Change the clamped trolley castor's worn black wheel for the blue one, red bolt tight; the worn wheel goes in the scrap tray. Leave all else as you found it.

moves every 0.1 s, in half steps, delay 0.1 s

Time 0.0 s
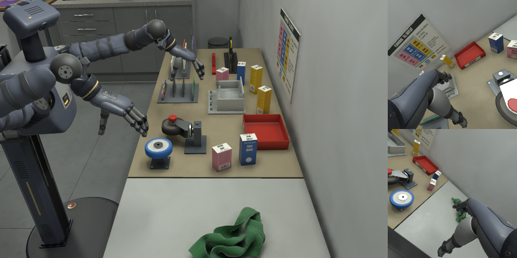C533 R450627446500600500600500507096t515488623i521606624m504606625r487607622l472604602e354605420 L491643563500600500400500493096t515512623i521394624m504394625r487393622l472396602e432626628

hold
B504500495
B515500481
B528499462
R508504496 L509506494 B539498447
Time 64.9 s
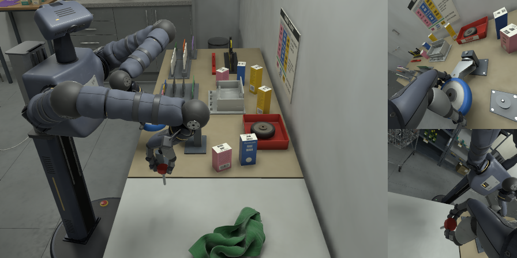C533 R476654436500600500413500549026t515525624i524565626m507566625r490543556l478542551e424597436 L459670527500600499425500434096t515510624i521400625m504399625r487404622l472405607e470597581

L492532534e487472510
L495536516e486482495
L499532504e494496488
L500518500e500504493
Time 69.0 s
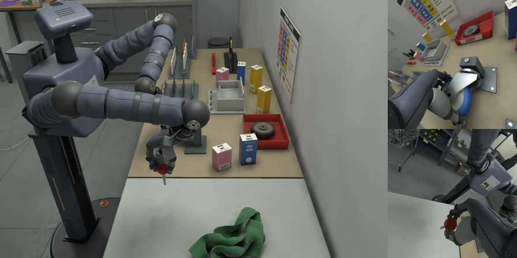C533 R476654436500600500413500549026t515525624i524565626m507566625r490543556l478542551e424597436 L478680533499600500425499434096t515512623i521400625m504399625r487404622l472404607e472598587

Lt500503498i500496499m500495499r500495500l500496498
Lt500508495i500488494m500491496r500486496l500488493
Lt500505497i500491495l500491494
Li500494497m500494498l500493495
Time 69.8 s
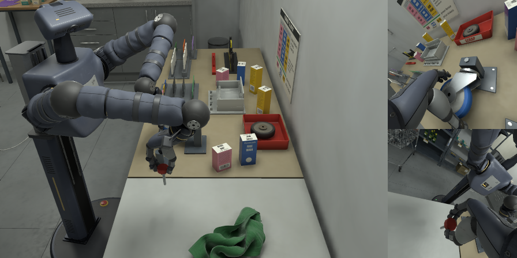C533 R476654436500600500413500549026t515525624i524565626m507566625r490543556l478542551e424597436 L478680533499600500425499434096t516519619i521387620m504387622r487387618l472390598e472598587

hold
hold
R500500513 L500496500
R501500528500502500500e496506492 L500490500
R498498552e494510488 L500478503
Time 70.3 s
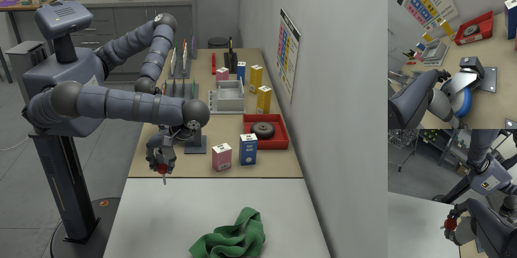C533 R476654437500600500413500549026t515525624i524565626m507566625r490543556l478542551e424597436 L478680533499600500425499434096t515519619i521387620m504387622r487387618l472390598e472598587

R498498572e497512490 L499466504
R501496591e505518494 L499454512500504500500
R501498604500502500500e513516500 L501444526500508500500
R502498610e520514507 L502436547500512500500
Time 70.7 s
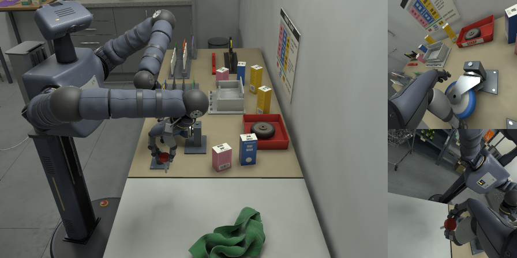C533 R476653452500600500413500549026t515525624i524565626m507566625r490543556l478542551e424600434 L478673534499600500424499435096t515519619i521387620m504387622r487387618l472390598e470594591

R502498610e524504518 L503434565500516500500
R502498610m499490496e525494529 L503436578500520500500
R501496611e529488537 L503436585500522500500
R502496610e530490540 L502436587500522500500
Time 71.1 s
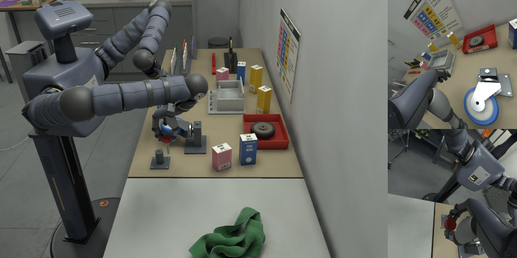C533 R477653476500600499413500550025t515525624i524565626m506566625r490543556l478542551e429601438 L478658547499600499417499445096t515519619i521387620m504387622r487387618l472390598e466588610

R502498607500502500500e534504538 L503436585502522501500
R502500607 L503436585503522500500
R500500606503502500500e538516542 L504436586501522498500
R502498607503502500500e542524544 L504436586500522500500
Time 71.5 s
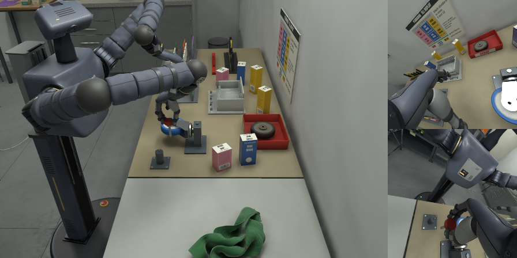C533 R477653500500600499414500551025t515525624i524565626m506566625r490543556l478542551e437601448 L479644566499600500408499460096t515519619i521387620m504387622r487387618l472390598e456588637

R502498607e542526550 L503438585500524500500
R502502597e540528550 L504440581500522500500
R500506583e535532547 L503446572503518500500
R501510558500502500500e527534533 L501460551503514500500
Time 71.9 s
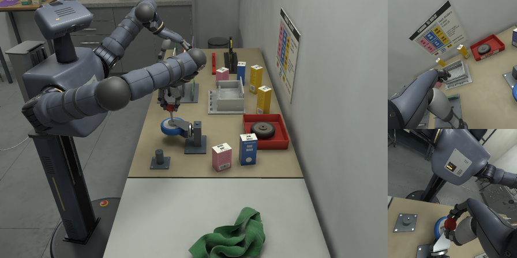C533 R477653526500600500414500551025t515525624i524565626m506566625r490543556l478542551e448608462 L480629587500600499402499478096t515519619i521387620m504387622r487387618l472390598e442600661

R501512536 L500474533500510500500
R501512516 L501486516
R500510503 L501494506
hold
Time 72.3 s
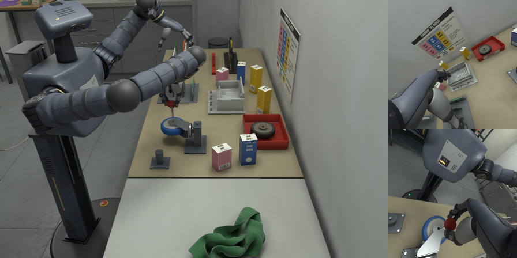C533 R477655533500600499415500552025t515525624i524565626m506566625r490543556l478542551e450611465 L480624594500600499401500484096t515519619i521387620m504387622r487387618l472390598e439603665

hold
hold
hold
hold
hold
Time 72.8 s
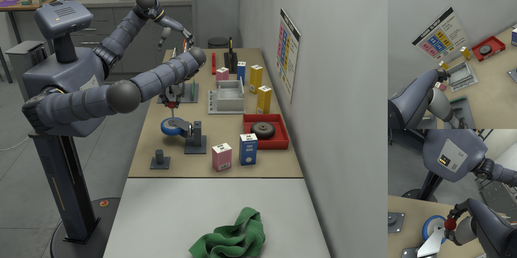C533 R477656533500600500415500552025t515525624i524565626m506566625r490543556l478542551e450611464 L480624594500600499401500484096t515519619i521387620m504387622r487387618l472390598e439603665

hold
R500502500
R499504502
R497506500500498500500
R496508499500496500500
R497510500500488500500
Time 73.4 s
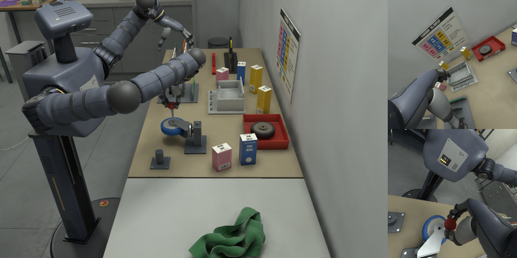C533 R477657533500600500414500551025t515525624i524565626m506566625r490543556l478542551e450612464 L480624594500600499401500484096t515519619i521387620m504387622r487387618l472390598e439603665

R497510500500478500500t501522494
R499508502500470500500
R500506500500466500500e510502530
R500508500500464500500
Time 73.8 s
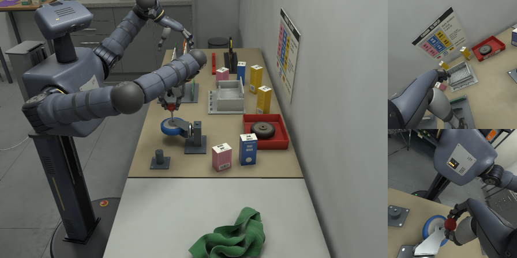C533 R476659533500600500406500535025t515525624i524565626m506566625r490543556l478542551e452614467 L480624594500600499401500484096t515519619i521387620m504387622r487387618l472390598e439603665

R500508500500464500500
R500508500500464500500
R501506498500464500500
R500504500500472500500e503498520
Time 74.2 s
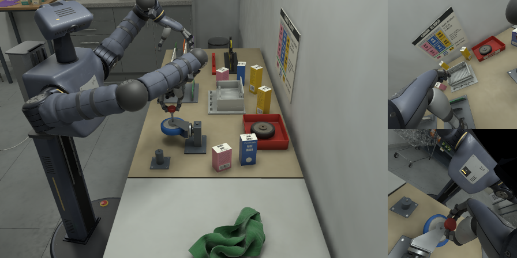C533 R477661533500600500400500508025t515525624i524565626m506566625r490543556l478542551e454615474 L480624594500600499401500484096t515519619i521387620m504387622r487387618l472390598e439603665

R500504500500480500500
R498502499
hold
hold
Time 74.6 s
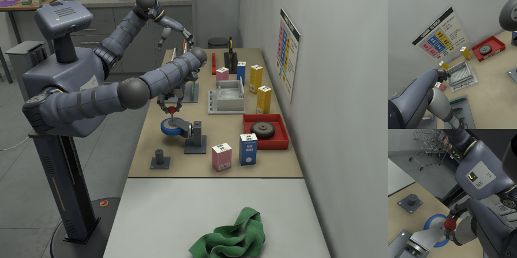C533 R477662533500600500400500495025t515525624i524565626m506566625r490543556l478542551e455616477 L480624594500600499401500484096t515519619i521387620m504387622r487387618l472390598e439603665

hold
R500504500
R500512500
R502522501
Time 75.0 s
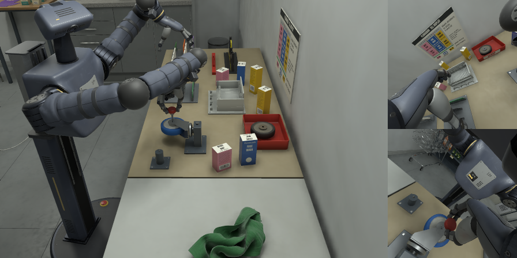C533 R477662533500600500400500495025t515525624i524565626m506566625r490543556l478542551e455616477 L480624594500600499401500484096t515519619i521387620m504387622r487387618l472390598e439603665

R502528501
R500528500
R501522498
R500516500
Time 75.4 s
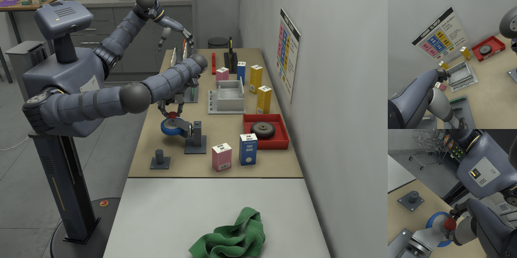C533 R477669533500600500400500495025t515525624i524565626m506566625r490543556l478542551e456620476 L480624594500600499401500484096t515519619i521387620m504387622r487387618l472390598e439603665

R500510500500504500500e498498496
R500504500500532500500e494494478
R500500500501564498500
R500500500501586498500e481496430
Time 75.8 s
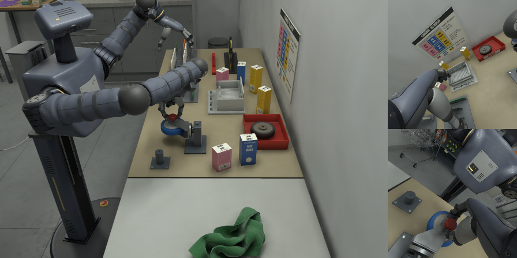C533 R477670533500600500401500512025t514525624i524565626m506566625r490543556l478542551e455619474 L480624594500600499401500484096t515519619i521387620m504387622r487387618l472390598e439603665

R501500498500596500500e473502417
R503500500500600500500
R503500500500602500500
R501500498500602500500
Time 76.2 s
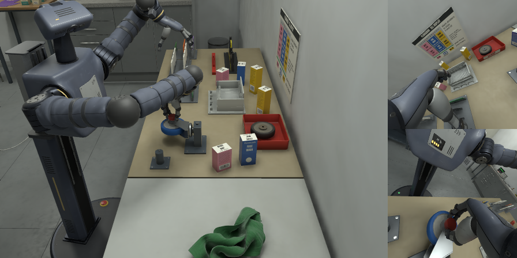C533 R477670533500600499434501575025t514525624i524565626m506566625r490543556l478542551e450620458 L480624594500600499401500484096t515519619i521387620m504387622r487387618l472390598e439603665

R501500498501602498500t504522494i498486496e449460436
R502500497501602498500
R502500497501600498500e445416476
R501500498501590498500
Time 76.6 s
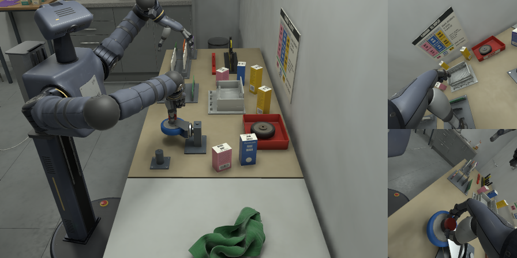C533 R477670533500600500506500600025t515526624i525565626m506566625r490543556l478542551e439612443 L480624594500600499401500484096t515519619i521387620m504387622r487387618l472390598e439603665

R501500498500580500500e451380541
R500500500498572499500
R500500500498568499500
R500500500500564500500e430362671
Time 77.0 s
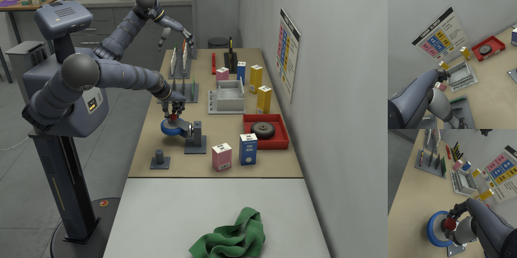C533 R477670534500600500561500579025t515525625i525565626m506566625r490543556l478542551e428586452 L480624594500600500401500484096t515519619i521387620m504387622r487387618l472390598e439603665

R500500500500560500500
R500500497500546500500e436438663
R498500496499534502500e470480573
R501500496499528502500e496496512
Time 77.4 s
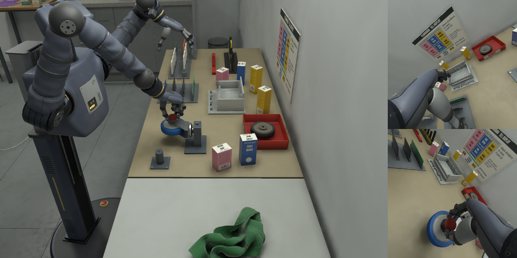C533 R477670534500600500588500548025t514526624i525565626m506566625r490543556l478542551e412563491 L480624595500600499401500484096t515519619i521387620m504387622r487387618l472390598e439603665

R501500496500526500500
R500500497501524498500e510506477
R498500499500524500500e514508475
R498500499500526500500e512506484
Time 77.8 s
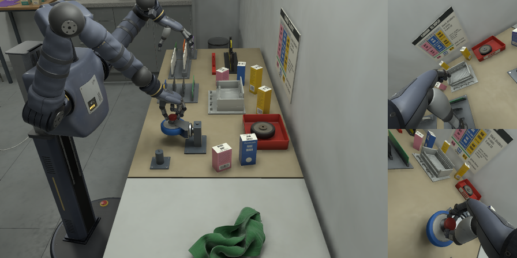C533 R477670533500600500595500531025t516526625i525565626m506566625r490543556l478542551e414564488 L480624594500600499401500484096t515519619i521387620m504387622r487387618l472390598e439603665

R498500499500532500500e513508490
R500500500500558500500e527516491
R500500500500586500500e549530495
R501500498500598500500e566542500
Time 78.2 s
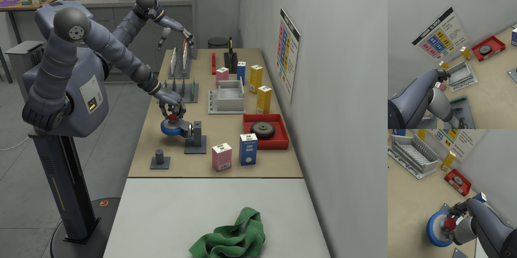C533 R477670533500600500600500497025t516525625i525565626m506566625r490543556l478542551e417565487 L480624594500600499401500484096t515519619i521387620m504387622r487387618l472390598e439603665

R501500498499600502500e575554504
R500500500499600502500t502522493i496485495m500491497e581568506
R498500499500598500500t501517496i497489497m500494498e582580505
R498500499500590500500t501506499i499496499m500498499e576584503
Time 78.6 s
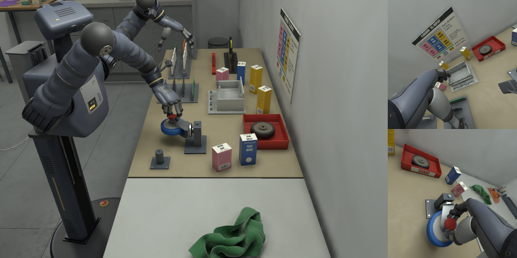C533 R477670533500600500570500428025t515525625i525565626m506566625r490543556l478542551e433577487 L480624594500600499401500484096t515519619i521387620m504387622r487387618l472390598e439603665

R498500499499578502500t501499500i501501500m500501500e563578500
R498500499499546502500t501498500i501502500m500502500
R498500499500514500500t501497500i500503500m500503500e511518498
Rt501496500i500504500m500504500
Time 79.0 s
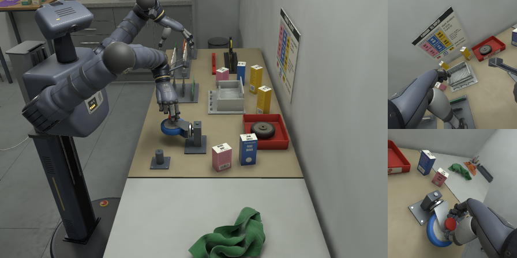C533 R477670533500600500530500405030t515523625i526567626m506568626r490543556l478542551e445592488 L480624594500600499401500484096t515519619i521387620m504387622r487387618l472390598e439603665

Rt500492500i499512499m500509500r500498504l500499504
Rt499495500i499509499m500507500r500499503l500499503
Ri499505499r500498507l501498506
Ri499500500m501501500r500500504l500500503
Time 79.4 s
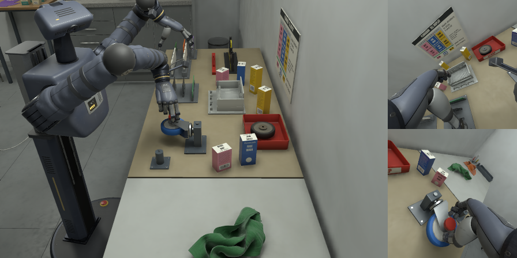C533 R477670533500600500531500405045t515517625i524577625m506576626r490542560l478540554e445592488 L480624594500600499401500484096t515519619i521387620m504387622r487387618l472390598e439603665

R500500500500482500500t500501500r500500504l500500503e508514483
R500500500500452500500r500500502l500500502e512528454
R500500497500426500500r500500502
R500500497500410500500e494512425
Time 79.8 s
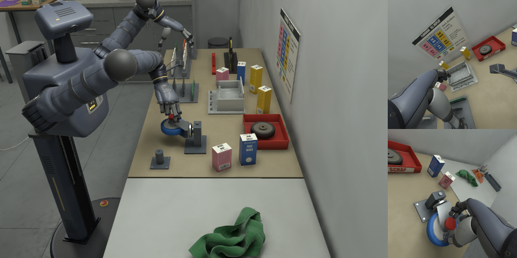C533 R477670533500600500553500415044t515517625i524577626m507576626r490541564l478540558e447595483 L480624594500600499401500484096t515519619i521387620m504387622r487387618l472390598e439603665

R500498500501402498500r500500502l501500501
R500500500501402498500r500499501
R498500499500402500500r500499501
R498500499500400500500l500499501e470526404
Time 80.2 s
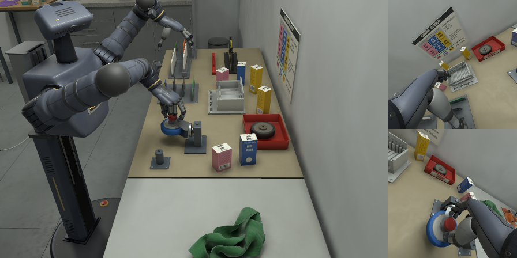C533 R477670533500600500596500473044t515517625i524577626m507576626r490541565l479540559e445598465 L480624594500600499401500484096t515519619i521387620m504387622r487387618l472390598e439603665

R500498500502402501500
R500500500502404501500
R500500500500410500500e473538434
R501500498500418500500
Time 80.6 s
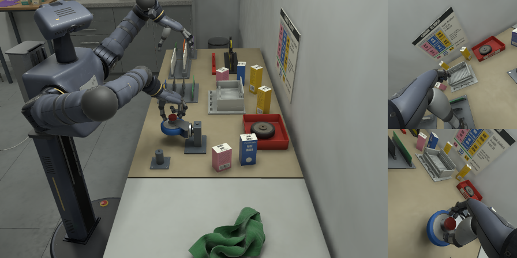C533 R477670533500600499589500546044t515517625i524577626m507576626r490540566l479539560e438606446 L480624594500600499401500484096t515519619i521387620m504387622r487387618l472390598e439603665

R503500500502422501500
R503500500502424501500
R500498500501424498500e514574488
R500500500501420498500e524586501
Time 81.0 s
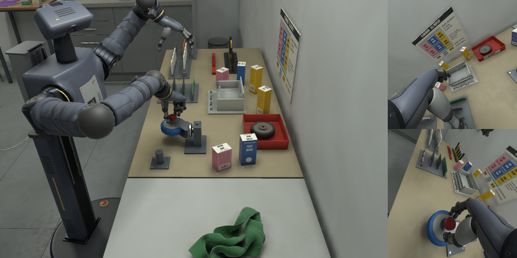C533 R477670533500600499548501588044t515517625i524577626m507576626r490540566l479539560e436615438 L480624594500600499401500484096t515519619i521387620m504387622r487387618l472390598e439603665

R501502498500414500500
R500500500500408500500
R499500502500402500500
R500500503500400500500
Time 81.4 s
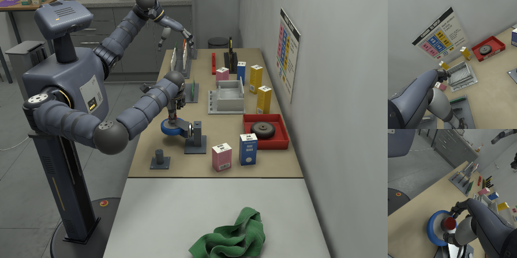C533 R477670533500600500483500599044t515517625i524577626m507576626r490540566l479539560e443630442 L480624594500600499401500484096t515519619i521387620m504387622r487387618l472390598e439603665

R502500501500400500500e543510576
R500500500498400499500
R500500500498400499500
R500500500498404499500e527474581
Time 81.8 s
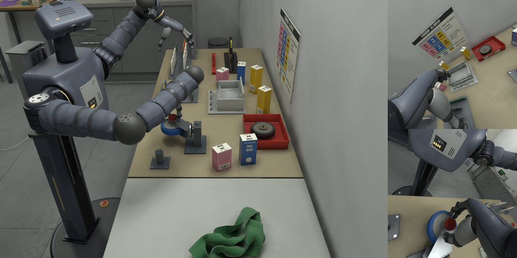C533 R477670533500600500419500559044t515517625i524577626m507576626r490540566l479539560e452634458 L480624594500600500401500484096t515519619i521387620m504387622r487387618l472390598e439603665

R500500500498414499500e516452568
R500498500498430499500t500506500i500494500m500494500e509446557
R500500500498458499500t500513500i500487500m500488500e503462535
R501500498498484499500i500487500m500487500
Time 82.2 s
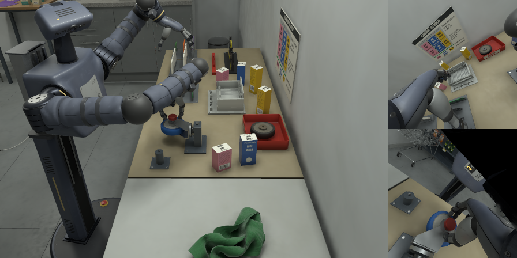C533 R477670533500600500400500503034t515523625i524571626m507571626r490540566l479539560e456625475 L480624594500600499401500484096t515519619i521387620m504387622r487387618l472390598e439603665

R500500497500496500500t500504499i500497499m500498499e499490502
Rt501510496i499497498m499497497r500500498l500501498
Rt502519494i498494497m499493496r500500497l501500497
R500500500500508500500t502522493i498491497m499490496l501501497
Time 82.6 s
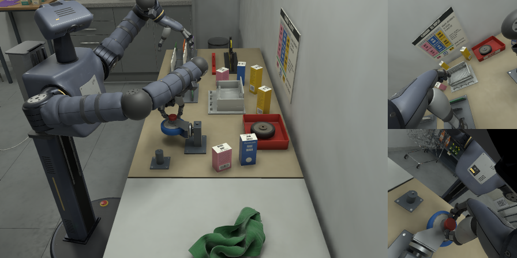C533 R477670533500600500400500501028t515525624i524567625m506569625r490540565l478539559e456624475 L480624594500600499401500484096t515519619i521387620m504387622r487387618l472390598e439603665

R500500500500538500500i499491498r500500497l501501497
R498500499501572498500t502520494m500490497r500500497e486500442
R498498499501594498500l500500498
R500500500500602500500r500500497l500500498e465492411
